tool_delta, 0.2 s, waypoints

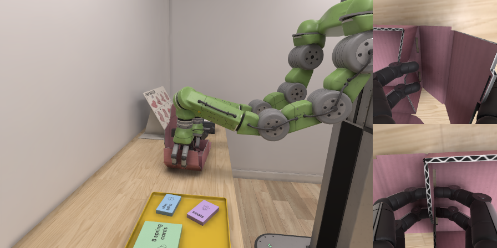R 50 421 1027, -1 100 0, -26 0 -97, 0, tips 18 -10 128, 18 5 128, -18 6 128, -18 -7 128. L -10 373 793, -4 100 4, -24 3 -97, 47, tips 18 32 131, 18 -31 131, -18 -31 131, -18 32 131. Base. Camera 418, 0 26 96, 100 -1 0

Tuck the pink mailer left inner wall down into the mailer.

R503498517500502500500t500511495i500482490m500482489r500518489 L498484488510500501499t500499500i500499500m500500500r500497499 B500500500
